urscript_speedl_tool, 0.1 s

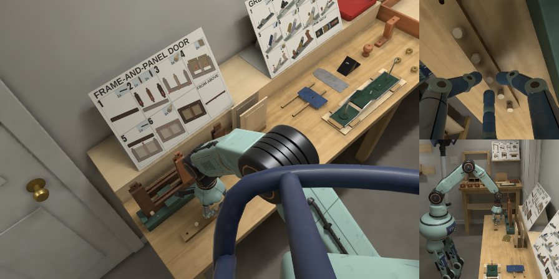R -80 990 418, 7 99 -8, 36 5 93, 24, tips 0 -20 147, 17 10 146, -17 10 147. Base. Camera 1890, -8 82 56, 100 10 0

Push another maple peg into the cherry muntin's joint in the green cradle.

speedl(in_tool([-0.001, 0.000, 0.036, 0.00, 0.00, 0.00]), a=5)
rq_move(211)
set_thumb([0.000, 0.000, 0.000])
set_index([0.000, 0.000, 0.000])
set_middle([0.000, 0.000, 0.000])
set_base([0.000, 0.000, 0.00])
